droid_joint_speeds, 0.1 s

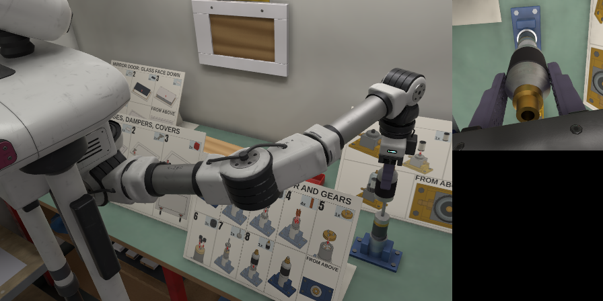R joints 79 101 -84 62 -83 101 -122, 673 -468 1077, 0 0 -100, 96 29 0, 44. Torso joints 676. Base. Camera -69 -676 1638, 61 58 -55, 65 -76 -9

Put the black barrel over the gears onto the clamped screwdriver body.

[0.05, -0.19, -0.07, 0.07, -0.06, -0.15, -0.16, 0.69, 0.001, 0.000, 0.000, 0.00]
